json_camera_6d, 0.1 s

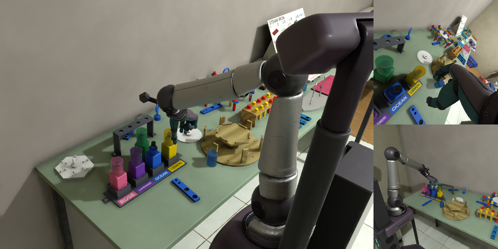R -24 36 1218, -5 82 57, 41 -50 76, 53, tips 15 13 124, 24 81 125, 7 81 125, -10 40 66, -21 39 60. Base. Camera 880, 5 -83 -56
{"arm": {"position": [-0.024, 0.036, 1.218], "rotation": [-0.911, -0.270, 0.313, 0.410, -0.502, 0.761], "gripper": 0.053, "thumb": [0.015, 0.013, 0.124], "index": [0.024, 0.081, 0.125], "middle": [0.007, 0.081, 0.125], "ring": [-0.010, 0.040, 0.066], "little": [-0.021, 0.039, 0.060]}, "base": [0.000, 0.000, 0.000]}

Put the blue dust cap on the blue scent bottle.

{"arm": {"position": [0.037, 0.032, 1.246], "rotation": [-0.612, -0.463, 0.641, 0.790, -0.314, 0.527], "gripper": 0.053, "thumb": [0.015, 0.013, 0.124], "index": [0.023, 0.081, 0.125], "middle": [0.007, 0.080, 0.125], "ring": [-0.010, 0.040, 0.066], "little": [-0.021, 0.040, 0.059]}, "base": [0.000, 0.000, 0.000]}
